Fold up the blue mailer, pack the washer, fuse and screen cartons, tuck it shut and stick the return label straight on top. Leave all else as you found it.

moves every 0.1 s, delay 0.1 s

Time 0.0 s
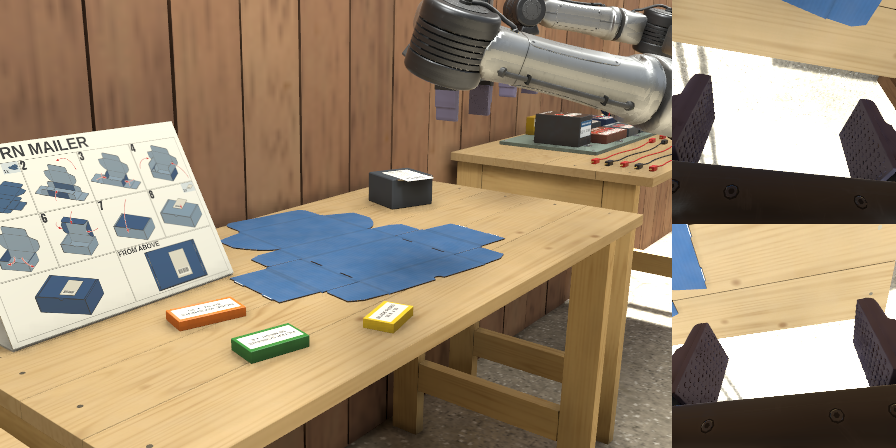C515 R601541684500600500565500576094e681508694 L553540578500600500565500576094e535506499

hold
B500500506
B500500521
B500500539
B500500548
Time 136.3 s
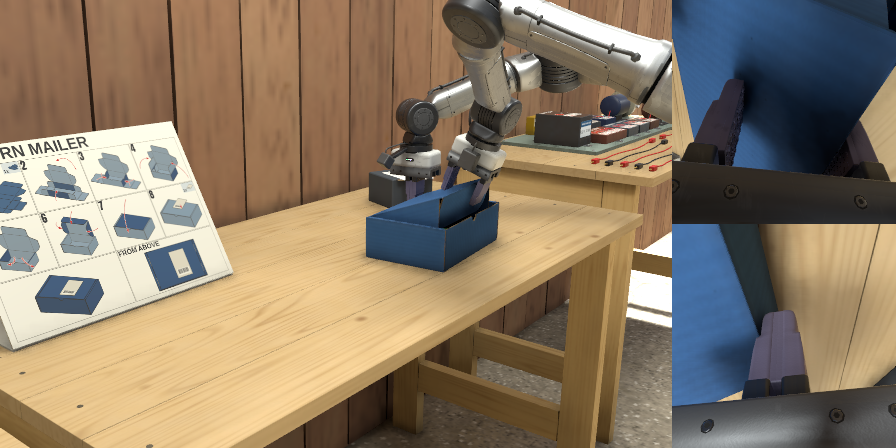C515 R541595650500600500416500555000e617522663 L560585623470593519578536449055e554495550

hold
hold
L503501498497500495520
L507502495494500491500
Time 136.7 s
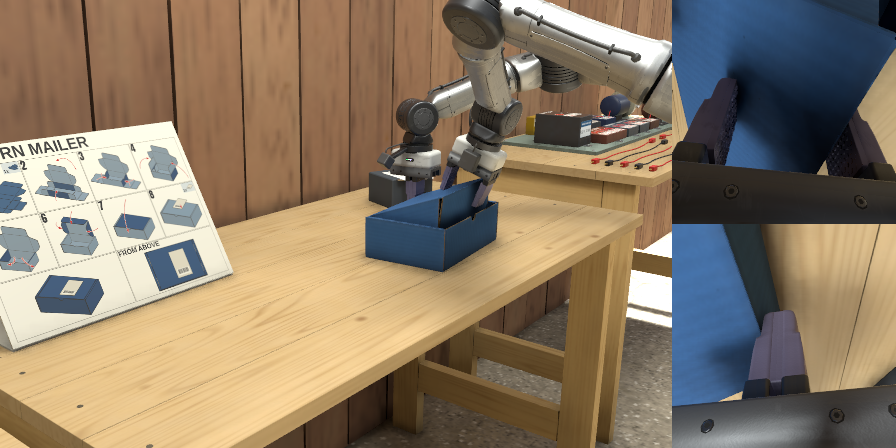C515 R541595650500600500416500555000e617522663 L561585622471594519579535449064e554495550

L508503494491499487500
L508504494489500484500
L507507495489500484500
R500500500 L507509496491500487500
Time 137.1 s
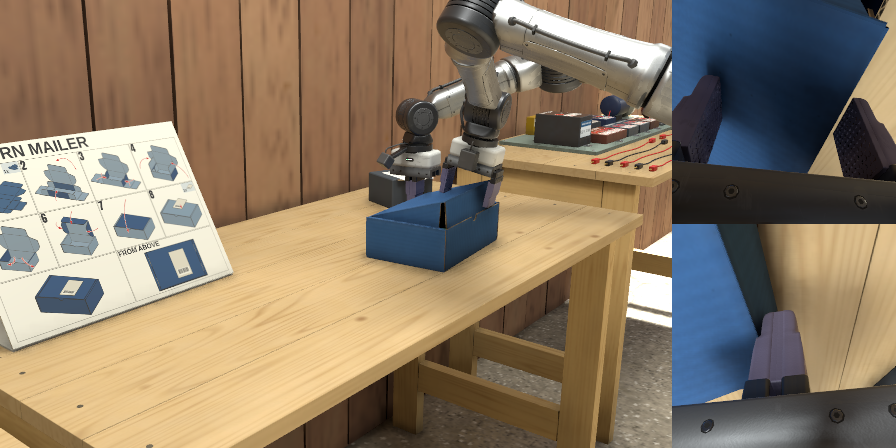C515 R541595650500600500416500555000e617522663 L564586621487599508583515446084e552499548

R497497502 L505510497494500492500
R496492505 L503511498
R502482511 L502510499
R511474515 L502508499
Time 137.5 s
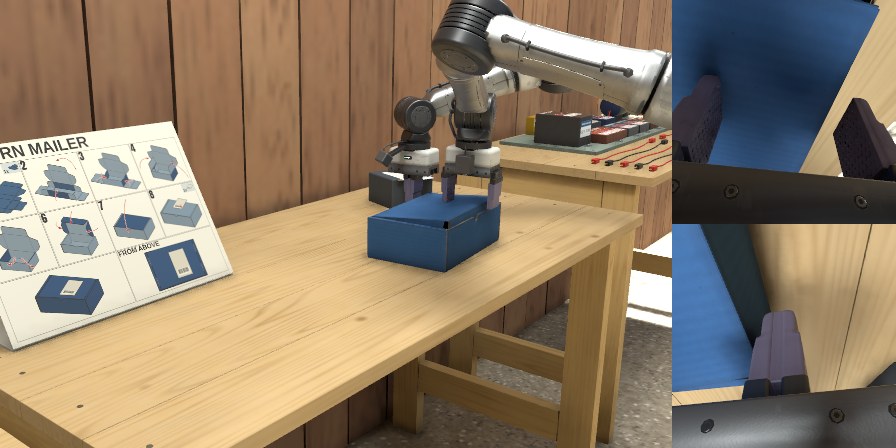C515 R539594651500600500416500555000e616522663 L565589620499600500584501446084e550505549

R517469518 L501507499
R519470517e520475517 L501506499
R515477513e516482513
R509486508e511490508 L501501499
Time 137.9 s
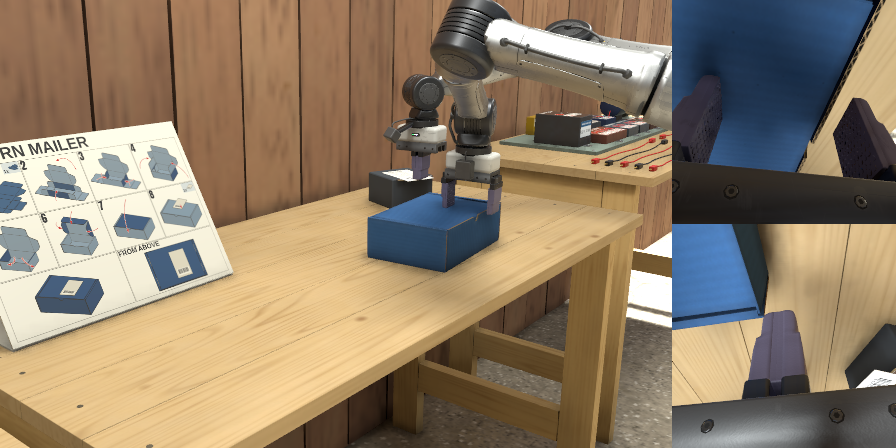C515 R545582658500600500416500555000e623514670 L565592620499600500584501446084e550507549

R505494503 L501496499
R502498501 L501489499e502491499
L500478500e503484496
L500470500
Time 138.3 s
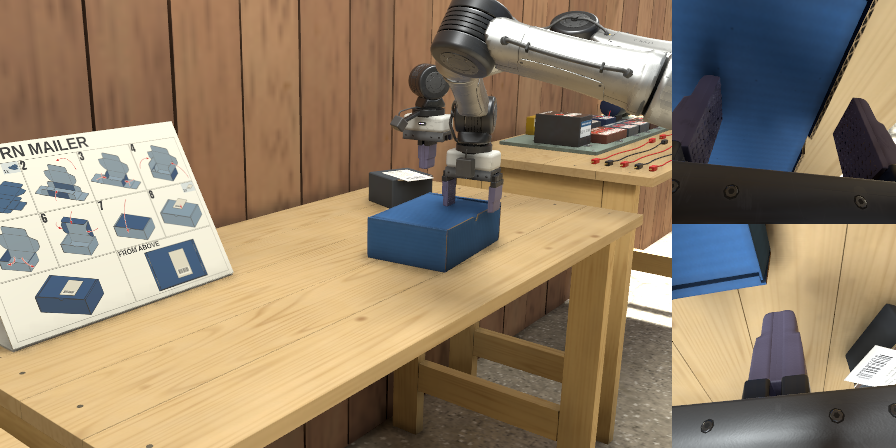C515 R548578660500600500416500555000e626511672 L566590619500600500584500446084e550505549

L500473500
L500481500
L500491500
hold
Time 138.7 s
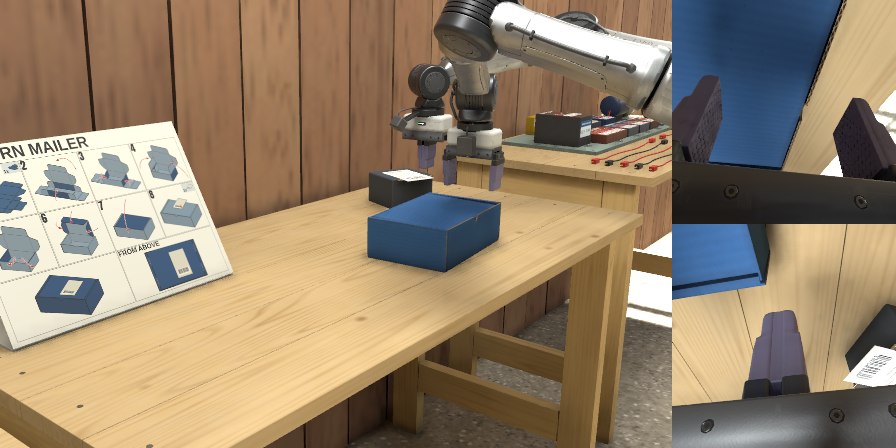C515 R548578660500600500416500555000e626511672 L565579619500600500584500446084e551499546

hold
hold
R502499503503500504530 L497501498500496500460
R504499506506501508500 L493501496500491500460
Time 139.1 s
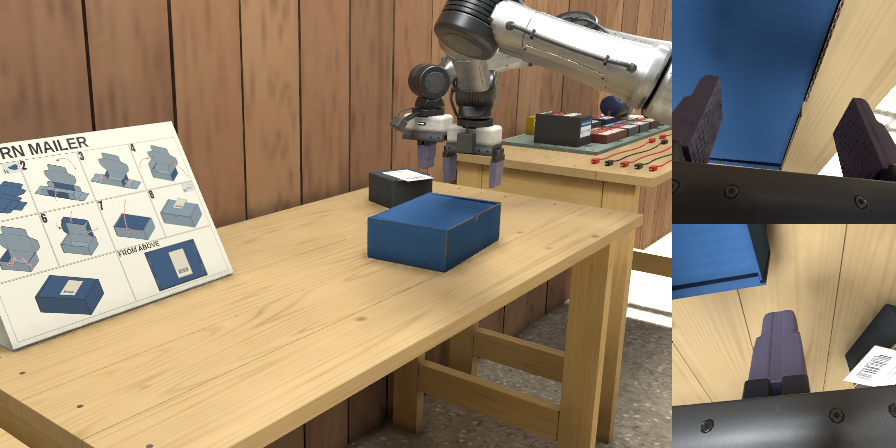C515 R548578660500600500416500555000e626511672 L565578619500600500584500446084e551499546

R507498511511502514500 L487501494500485500460
R509497515515502518500 L482501492500480500500e497496491
R511495516517501520500e527483516 L479501490501477500460e497495489
R511496516517501521500e527491517 L479501490501476500460e497496488
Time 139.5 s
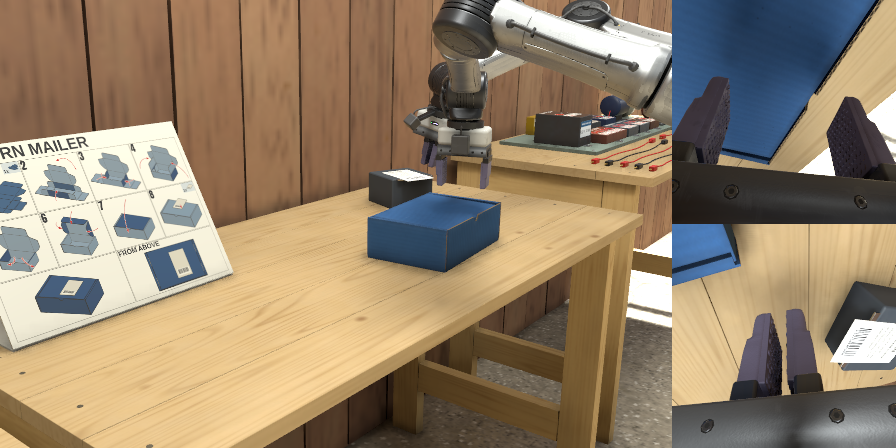C515 R550577664482597515420476554008e633505677 L560579617500600500593500464073e550498543

R511497515516502522500e526503519 L479501489500475500466e497497489
R511497515517502522500e524508518 L479500490500475500500e497497490
R510499516517502521500 L479500490500476500500e497497490
R510501515517502521500 L479501490500476500500e494504488
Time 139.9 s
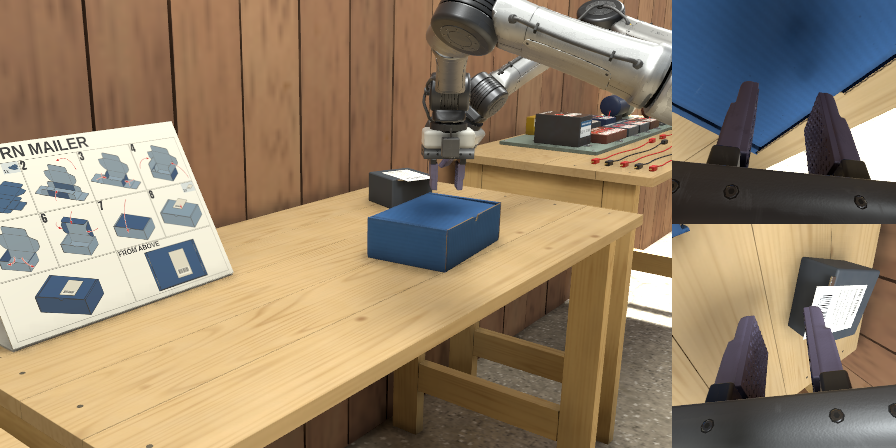C515 R555575672450577539437437545030e644505685 L551579612500600500600500504033e548497538

R510504514517502522500e516530516 L478501489500476500500e491510485
R510507514518502522500e515540516 L479502489500476500500
R510510514518502522500e510537511 L479501490500476500500
R510512513518502522500e506536507 L479501490500476500500e493509487
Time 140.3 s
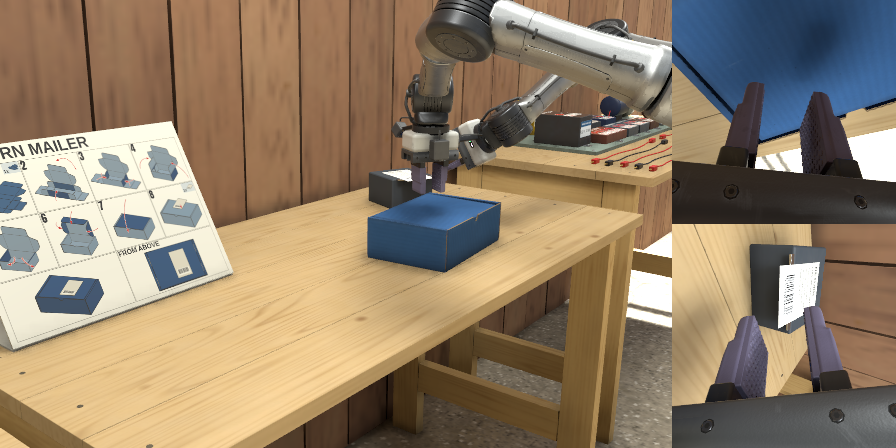C515 R559577677434551554459414530030e650515691 L543579607500600500594500534030e546499533

R509514512517501521500e508544506 L478500489500476500500e492511486
R508515512517501520500e507545504 L479501489500476500500e496504492
R504516514514502517500e501535499 L480501490500476500500e498501493
R497516515510501512500 L480500491500477500500e496506491
